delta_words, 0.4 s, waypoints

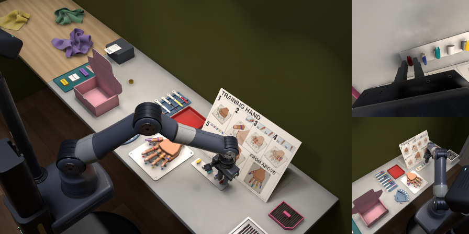R 186 1412 997, -3 100 3, -66 -4 75, 18. Base. Camera 1444, -1 72 70, 100 1 0

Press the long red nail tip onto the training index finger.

R left 1 tipaway 0 close 6 B500500500
